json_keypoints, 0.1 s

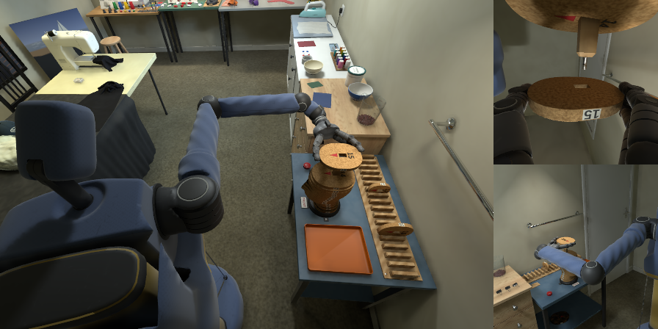R 259 -787 362, -100 6 0, -6 -100 1, 152, tips 0 -88 177, 15 87 178, -15 86 178. Base. Camera -281 -339 1060, 63 -9 -77, -20 -98 -5
{"arm": {"points": [378.3, -795.0, 362.4, 264.2, -701.4, 361.3, 253.0, -873.0, 362.5], "thumb": [0.0, -87.7, 177.1], "index": [15.2, 87.5, 178.0], "middle": [-15.2, 86.2, 178.2]}, "base": [0.0, 0.0, 0.000]}

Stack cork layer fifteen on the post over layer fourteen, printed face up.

{"arm": {"points": [379.3, -796.9, 333.7, 265.4, -709.8, 332.8, 253.9, -866.5, 333.9], "thumb": [0.0, -70.3, 182.0], "index": [15.2, 73.4, 182.2], "middle": [-15.2, 73.0, 182.1]}, "base": [0.0, 0.0, -0.001]}
